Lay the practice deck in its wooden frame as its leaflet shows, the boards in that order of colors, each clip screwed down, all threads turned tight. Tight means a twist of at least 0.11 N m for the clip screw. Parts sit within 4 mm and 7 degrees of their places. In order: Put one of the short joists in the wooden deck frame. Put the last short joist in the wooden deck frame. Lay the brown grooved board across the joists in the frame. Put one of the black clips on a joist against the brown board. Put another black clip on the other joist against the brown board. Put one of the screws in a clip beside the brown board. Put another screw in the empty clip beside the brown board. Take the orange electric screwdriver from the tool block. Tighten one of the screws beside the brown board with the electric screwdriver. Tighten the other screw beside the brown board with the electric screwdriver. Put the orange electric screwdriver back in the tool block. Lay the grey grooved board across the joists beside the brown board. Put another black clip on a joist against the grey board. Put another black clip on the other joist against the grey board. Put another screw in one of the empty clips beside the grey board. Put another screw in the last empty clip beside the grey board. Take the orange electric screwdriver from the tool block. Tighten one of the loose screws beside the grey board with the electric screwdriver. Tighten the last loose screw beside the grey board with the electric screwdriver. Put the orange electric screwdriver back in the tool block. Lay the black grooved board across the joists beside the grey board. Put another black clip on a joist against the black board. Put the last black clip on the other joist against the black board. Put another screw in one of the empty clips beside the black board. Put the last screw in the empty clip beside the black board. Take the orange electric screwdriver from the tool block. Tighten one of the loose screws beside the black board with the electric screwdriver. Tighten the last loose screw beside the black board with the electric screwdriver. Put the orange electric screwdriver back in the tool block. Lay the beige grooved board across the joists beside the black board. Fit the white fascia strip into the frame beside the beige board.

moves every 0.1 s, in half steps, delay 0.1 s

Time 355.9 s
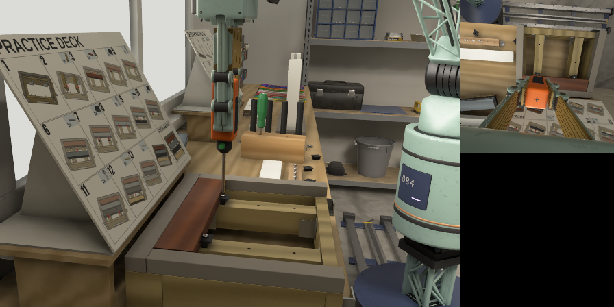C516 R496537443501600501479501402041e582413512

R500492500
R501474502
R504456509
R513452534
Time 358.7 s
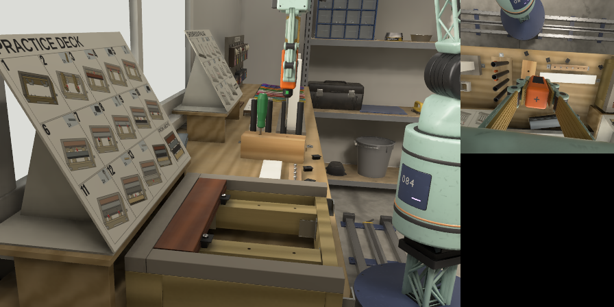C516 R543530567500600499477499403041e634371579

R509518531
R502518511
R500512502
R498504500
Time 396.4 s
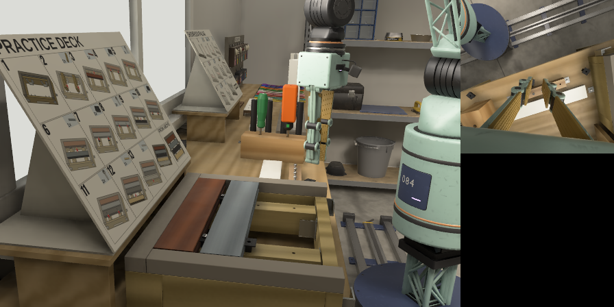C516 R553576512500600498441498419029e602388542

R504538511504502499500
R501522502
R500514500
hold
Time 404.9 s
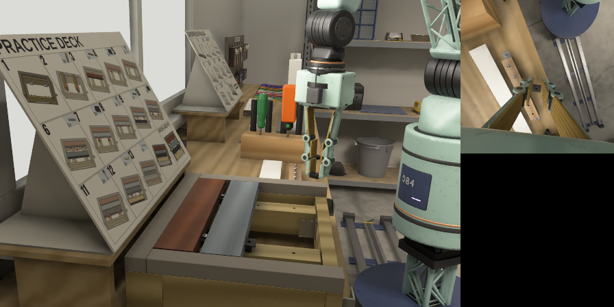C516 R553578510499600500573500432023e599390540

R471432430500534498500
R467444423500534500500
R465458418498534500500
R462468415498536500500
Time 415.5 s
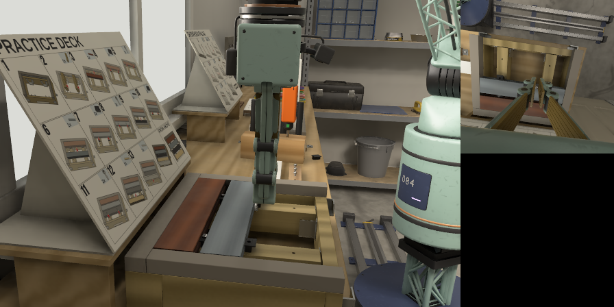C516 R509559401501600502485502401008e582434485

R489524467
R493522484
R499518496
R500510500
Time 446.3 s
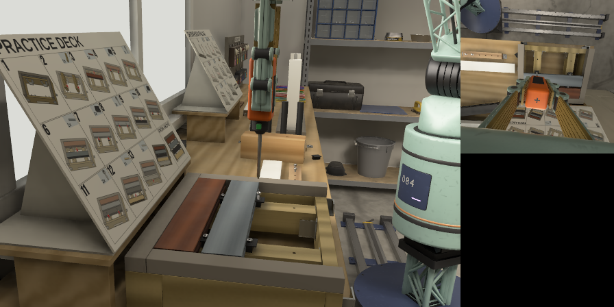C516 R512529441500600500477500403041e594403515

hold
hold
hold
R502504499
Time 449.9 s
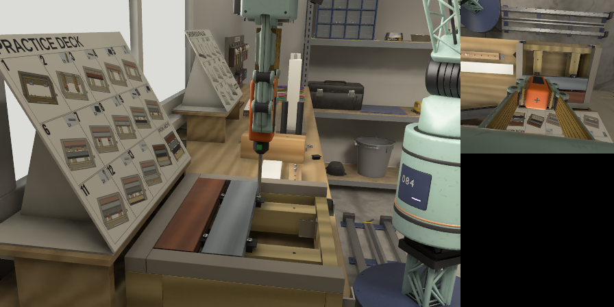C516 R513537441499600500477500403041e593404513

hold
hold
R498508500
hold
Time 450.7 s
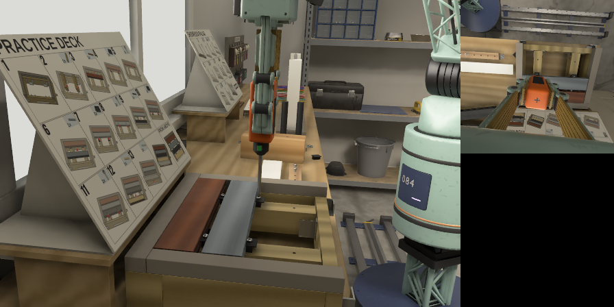C516 R513537441499600500477500403041e593404513

hold
R500508500
hold
hold
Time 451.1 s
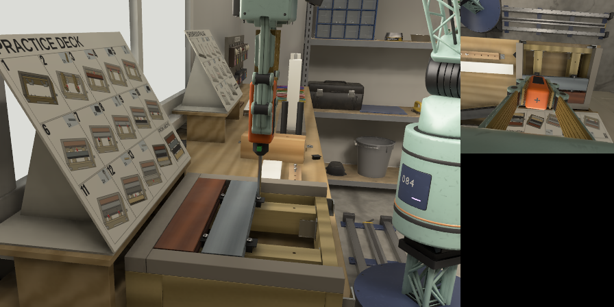C516 R513538441500600500478500403041e593405513

hold
R500510500
hold
hold
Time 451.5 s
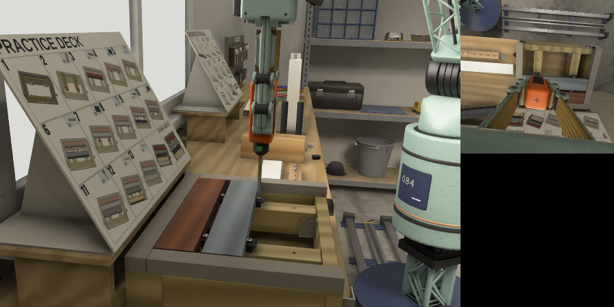C516 R513538441500600500479500402041e593405513

hold
R500510500500506500500
hold
hold
hold
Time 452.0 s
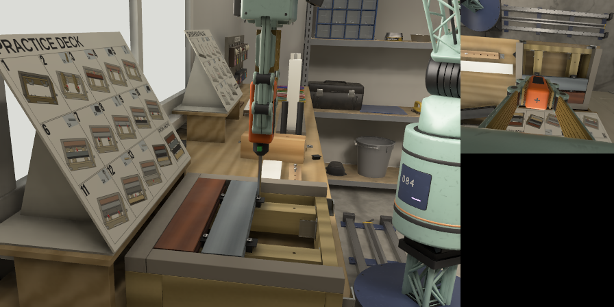C516 R513538441499600500478500402041e593404513

R500510500500502500500
R500508498500500500500
R499504498500498500500
R499502498
R500496500498498500500
R500482500
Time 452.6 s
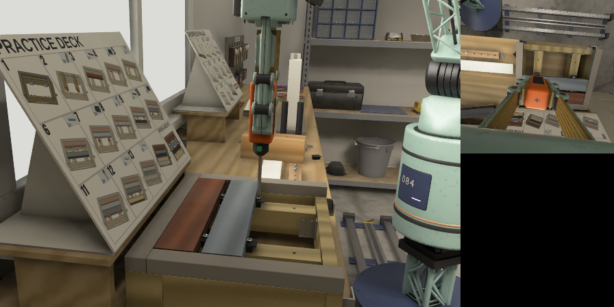C516 R513538440500600500480500402041e593405513

R501466504
R505456524500500500500
R512460548
R517474576
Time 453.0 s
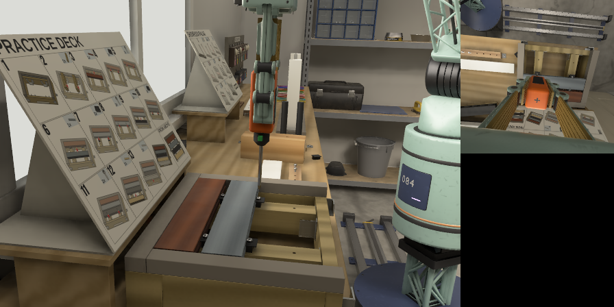C516 R514530445499600499480499402041e596400518

R523490596
R523498604
R525498604502502499500
R525498604
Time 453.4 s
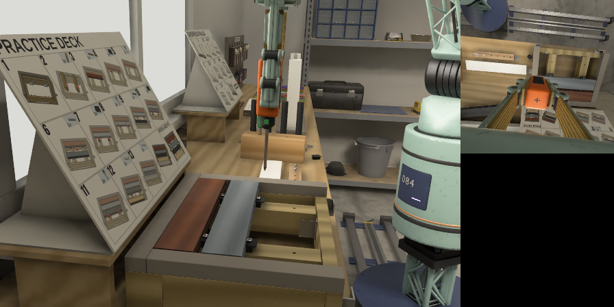C516 R519529467499600498479497402041e603390533

R525498604
R523498604
R523498604
R523498604505502497500
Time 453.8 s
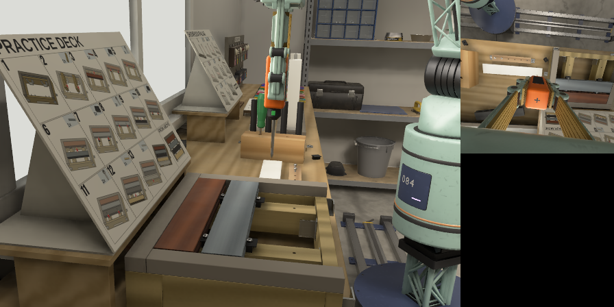C516 R525530490499600497479497402041e611383546

R524498602
R524498602
R523498604
R523498604
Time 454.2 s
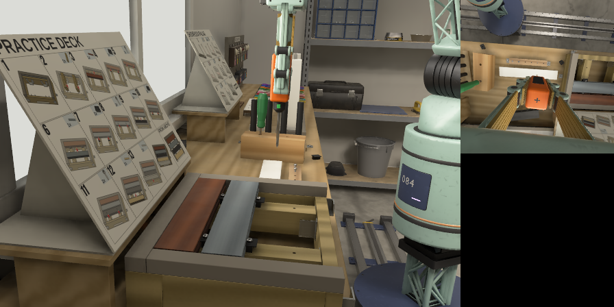C516 R529530510499600498478498402041e618378557

R523498604
R523498604504502499500
R523500604
R523500604
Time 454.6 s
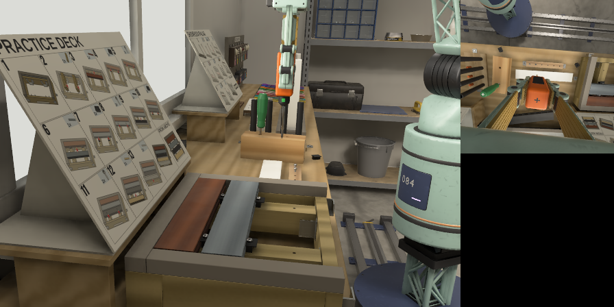C516 R535530532499600497478497403041e625374568

R523498604
R523498604
R522498601506502499500
R520502593
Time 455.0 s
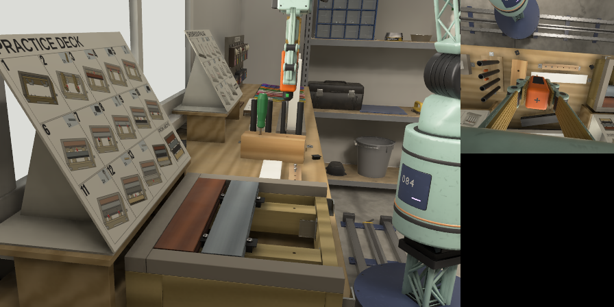C516 R541530557499600497477497403041e632372576

R518506580
R510514554
R505518530
R499518512
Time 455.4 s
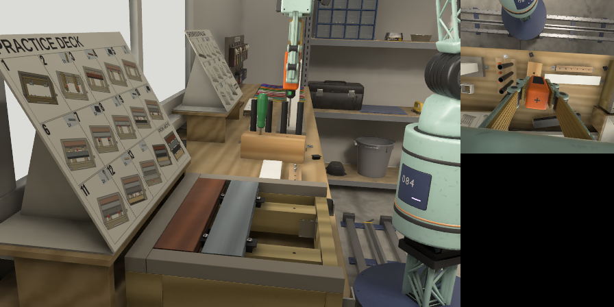C516 R544533570499600498477498403041e633371580

R499512504
R500506500
hold
hold
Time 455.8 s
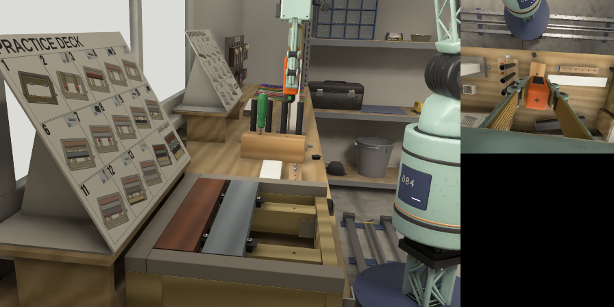C516 R544535570500600500477500403041e632372579

hold
R500502500
R500508500
R500518500
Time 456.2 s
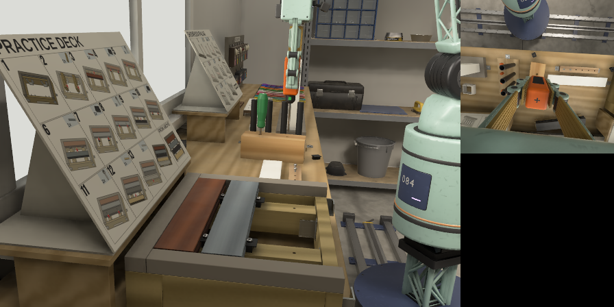C516 R544537570500600500477500403041e631372579

R500528500
R500538500
R500544500
R500548500
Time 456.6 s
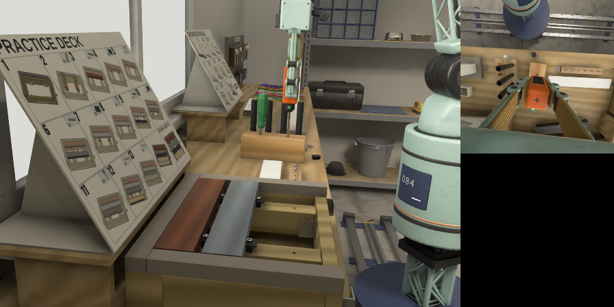C516 R544546570500600500477500403041e624374579

R500548500
R500540500
R500532498
R502520499
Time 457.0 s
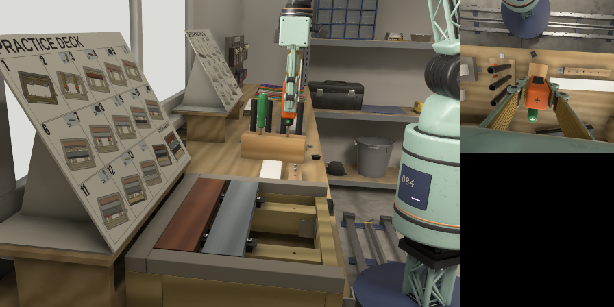C516 R544555570500600500477500403041e616376578

R500514500500500500513
hold
hold
hold
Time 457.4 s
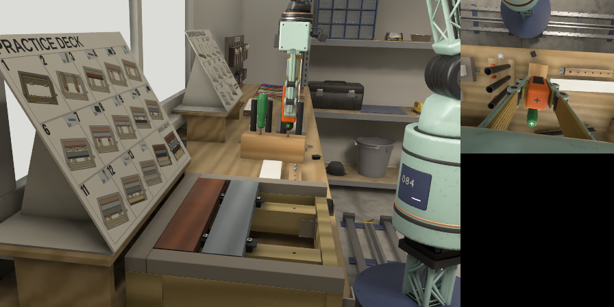C516 R544556570500600500477500403054e615377578

hold
hold
hold
hold
R500484500
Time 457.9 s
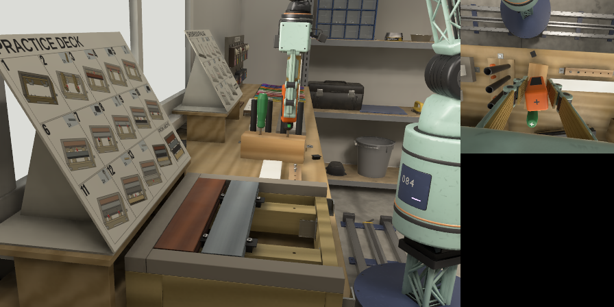C516 R544556570500600500477500403054e615377578

R500466500
R502440500
R500422500
R502412500
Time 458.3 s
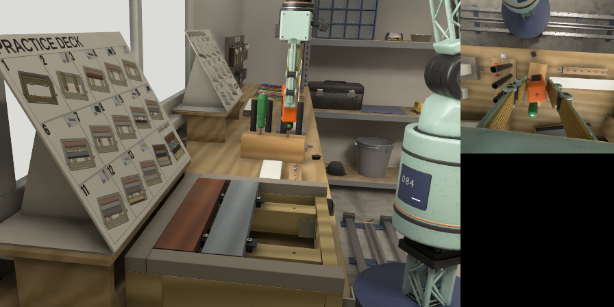C516 R544544570499600500477500403055e625373579

R496414499
R484430496500492498500
R468454495500480498500
R441494490500464498500
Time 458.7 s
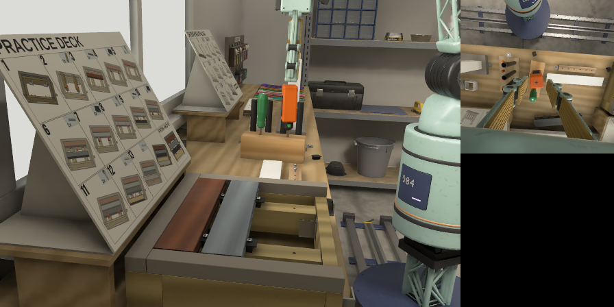C516 R541529570499600500484500401054e634371579

R417522487500452498500
R403540484500446500500
R403544484500444500460
R401544483500442502500
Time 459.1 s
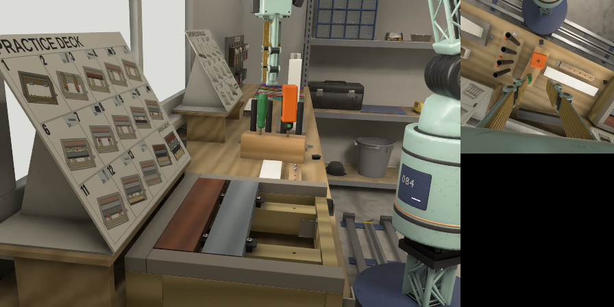C516 R519536566502600500528500404054e613377577

R398548481499442504500
R405544478499442504500
R403542474499442506500
R405540468499444506500
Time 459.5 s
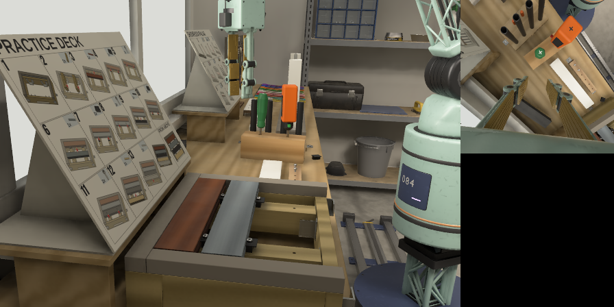C516 R500544562502600500562499421050e591388573

R406538462499444506500
R405538458499442506500
R406538454499442506500
R408538452499442506500
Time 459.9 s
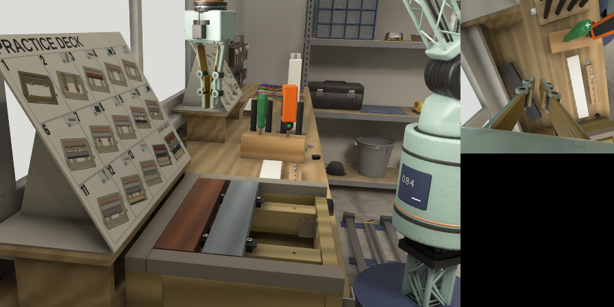C516 R478553552502600501592498460015e573399568

R410538453499442504500
R416548454497442503500
R429564459497448505500
R455574473499466506500
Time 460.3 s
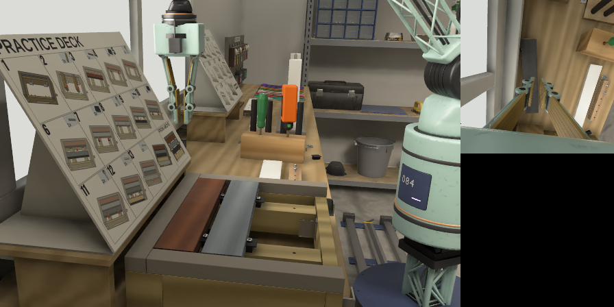C516 R461565543502600501600498499015e558414562

R480576487499484506500
R495564497
R500548500
R500532500
